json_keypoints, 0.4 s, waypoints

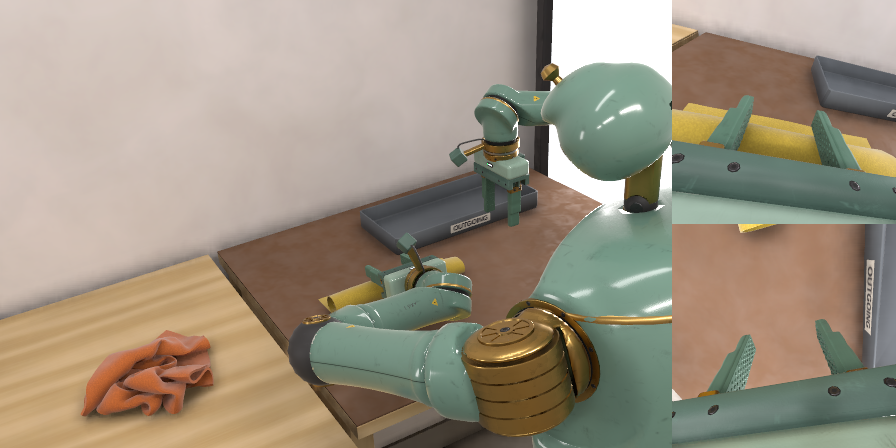R 555 -292 945, -1 0 -100, 97 -25 0, 65. L 622 -53 908, 95 -25 -21, -26 -97 0, 63. Base. Camera -314 771 1653, 71 -54 -46, -64 -76 -10
{"right": {"points": [555.3, -291.9, 1065.3, 513.2, -281.9, 945.5, 596.0, -303.0, 945.1]}, "left": {"points": [508.8, -22.7, 932.7, 611.5, -93.3, 907.9, 633.0, -12.7, 907.8]}, "base": [0.0, 0.0, 0.000]}

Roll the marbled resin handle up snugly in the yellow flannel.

{"right": {"points": [556.0, -292.3, 1064.9, 513.8, -282.3, 945.1, 596.5, -303.4, 944.7]}, "left": {"points": [502.4, -21.4, 921.8, 605.4, -91.7, 897.2, 626.6, -11.1, 897.1]}, "base": [0.1, -0.1, 0.000]}
